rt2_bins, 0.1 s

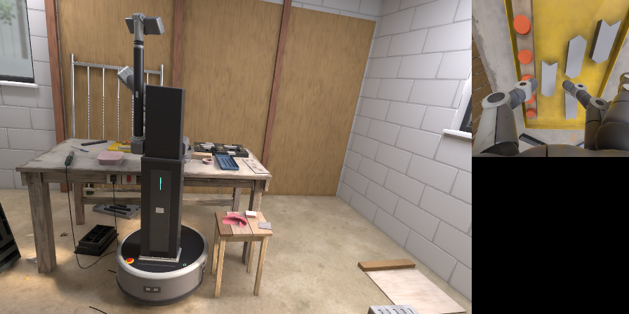R 514 295 88, 0 -1 -100, -99 -14 0, 47, tips 0 -36 176, 30 124 157, 0 34 178, -30 125 157. Base. Camera -1557 -324 600, 96 -6 -28, -3 -99 11

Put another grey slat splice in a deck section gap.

0 127 132 120 129 127 126 175 128 128 128 128 128 128 128 128 128 128 128 128 128 128 128
